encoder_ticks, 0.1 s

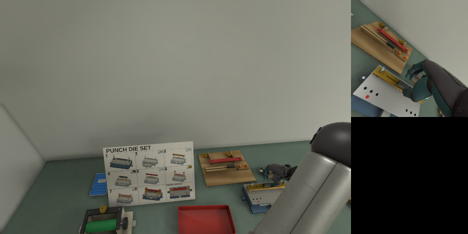R joints 53 47 -3 99 -107 -33 61, 435 -355 105, 0 0 -100, 100 2 0, 27, tips 15 26 124, 24 68 125, 6 68 126, -10 41 63, -22 39 56. Torso joints 766. Base. Camera 28 143 846, 79 -8 -61, -10 -100 0
2649,2580,2017,3172,831,1671,2748,27,15,26,124,24,68,125,6,68,126,-10,41,63,-22,39,56,766,0,0,2048

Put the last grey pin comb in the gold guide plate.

2594,2526,2000,3182,792,1672,2840,27,15,26,124,24,68,125,6,68,125,-10,40,65,-21,39,58,766,0,0,2048
